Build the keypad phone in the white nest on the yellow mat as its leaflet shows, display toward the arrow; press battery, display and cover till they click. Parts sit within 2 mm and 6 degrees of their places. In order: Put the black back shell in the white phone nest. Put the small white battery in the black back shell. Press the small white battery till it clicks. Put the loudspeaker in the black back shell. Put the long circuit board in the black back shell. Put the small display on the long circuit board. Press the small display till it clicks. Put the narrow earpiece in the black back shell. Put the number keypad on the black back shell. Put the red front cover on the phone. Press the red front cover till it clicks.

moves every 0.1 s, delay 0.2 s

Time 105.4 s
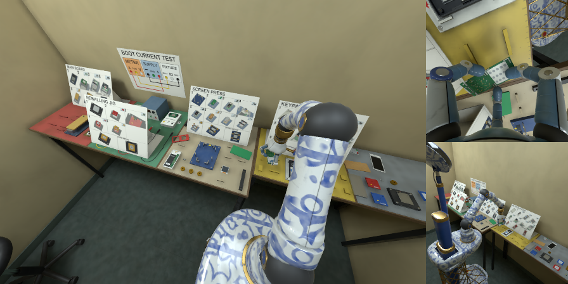C550 R584669358500600494408498461041t500468633i521512631m475515632e562554304

R547504481499509501500
R540508488499507500500
R530510494500505500500
R518510497500503500500
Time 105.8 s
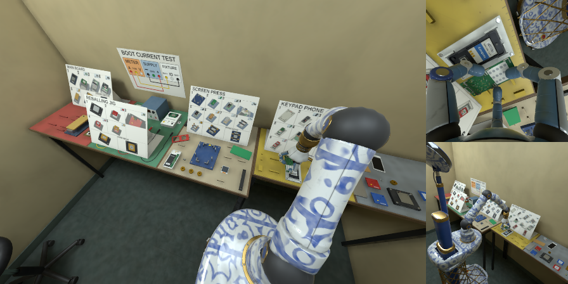C550 R605670346497600493403496474041t500468633i521512631m475515632e572554300

R509509498
R503505500500501499500
hold
hold
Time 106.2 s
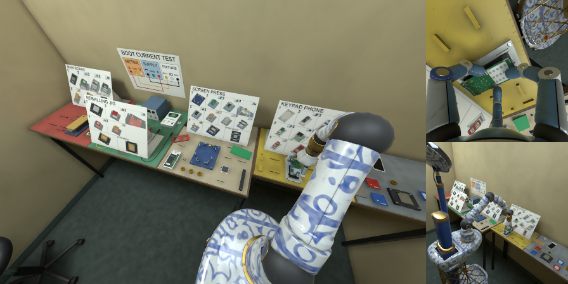C550 R614674344496600493402495479041t500468633i521512631m475515632e578558302

hold
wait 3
R497504501501499500500
R495507503
R496507503501499500500
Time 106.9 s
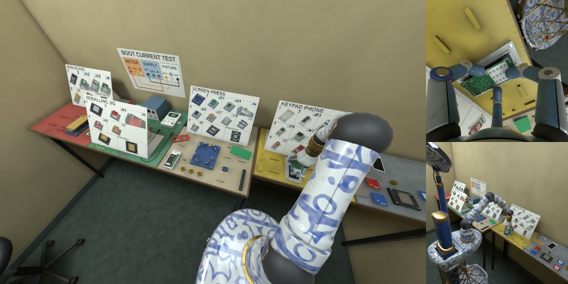C550 R614674345497600493402496480041t500468633i521512631m475515632e578558302

R498505502501499500500
R499503500
hold
hold
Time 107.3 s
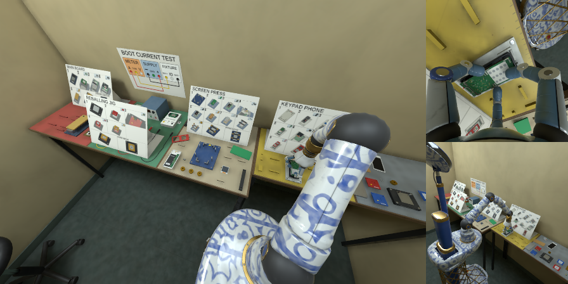C550 R613677346497600494402496478041t500468633i521512631m475515632e578559303

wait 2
R500500500
R500501500
R500503500
R500503500
R500503500
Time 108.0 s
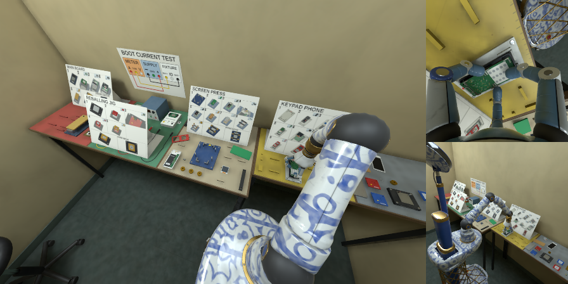C550 R613677346497600494403496478041t500468633i521512631m475515632e578559303

R500502500
hold
hold
R500500500
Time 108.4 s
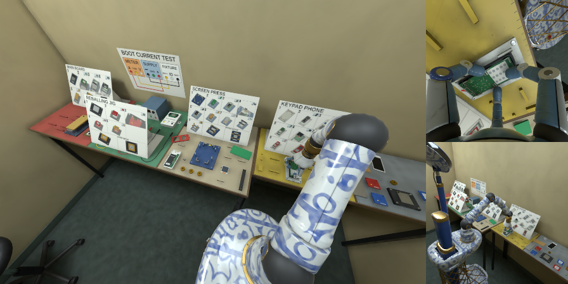C550 R613679346497600494403496478041t500468633i521512631m475515632e578560303

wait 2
R500500500t500501500m502496499
R500501500m501499500
Rt500500501m499500500
R500500500t500498502i501501500m499501500
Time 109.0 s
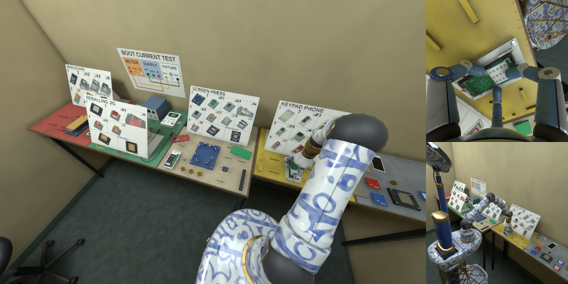C550 R613679346497600495403496478041t500468633i521512631m475515632e578560303

R500498500i502501500m498501500
R500497500t500496504i503502500m497502502e496499501
R500496500t500494506i507504504m494503506
R500495500t500491507i510505508m494503507
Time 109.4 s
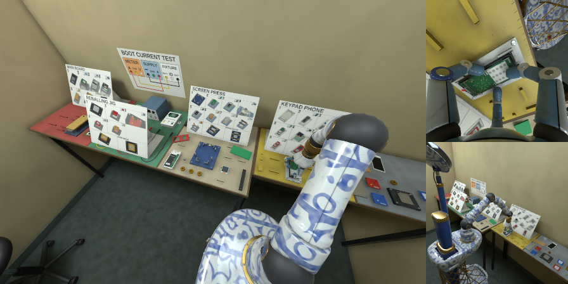C550 R613678346497600494403496478044t500467635i522513631m473516633e578560304

R500494500t500491506i509505508
R500494500t500496502
R500493500t500501500
R500493500t500502499
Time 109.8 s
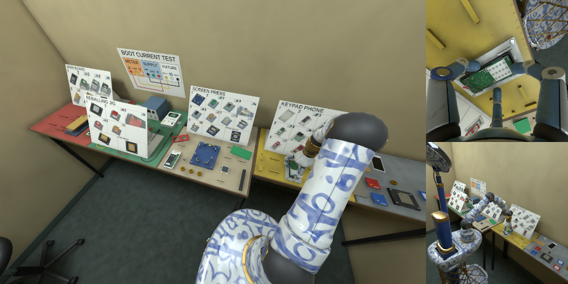C550 R613676346497600495403496478062t500457642i532518639m467520640e577559303

Rt500504498
R500498500
Rt500502499
hold
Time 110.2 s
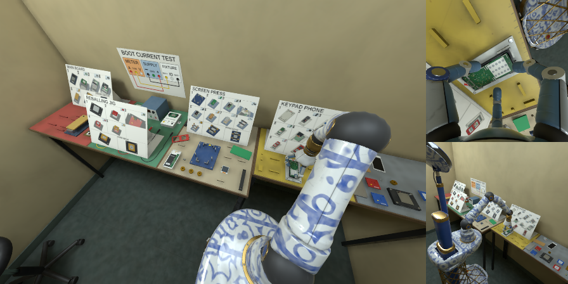C550 R613674346497600494403496478060t500462640i533519640m467520640e576558302

R499499500t500501498i498499497m502498497
R495494500500501500500t500504494i496498494m504497494
R489488501501504499500
R475486501503509498500t500503498i499499500m501499500
R460488502505513498500t500502501i497498500m503498500
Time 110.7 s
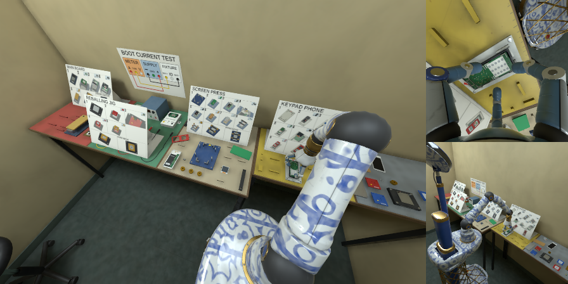C550 R611672346497600495402496480053t500465636i530517636m470517636e574556301

R449492503506516498500t500500501i500500499m501500499
R443496504507519498500t500500501i499499499m502499499
R441498503508520498500t500501500i497498497m503498497
R441499503508520499500t500501498i501501500m499500500
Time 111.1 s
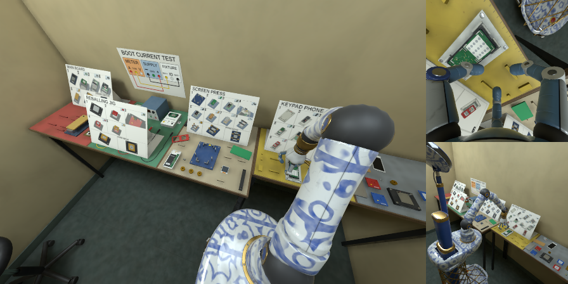C550 R593668347501600503400501500049t500467636i528516634m472516635e562548295

R441500503508520500500i501501500
R442500504509519500500
R441500503509519501500m499501500e460495490
R442499503509519501500
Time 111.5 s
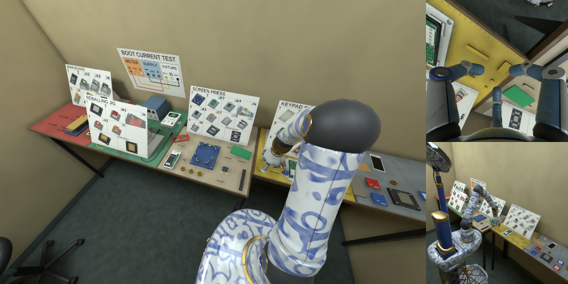C550 R571668349505599514403501526048t500468634i527516634m473515634e550544292

R441500504510519502500
R441500504510519502500
R444502503509518503500
R449504503508515503500
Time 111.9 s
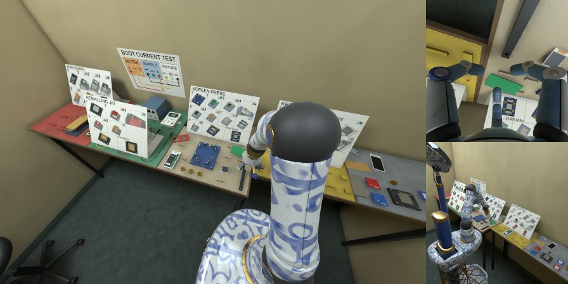C550 R543668351509596527417492555049t500467634i528516634m472516634e527543286

R459507502507512502500
R469509501506509502500
R482510501504506502500
R492509501
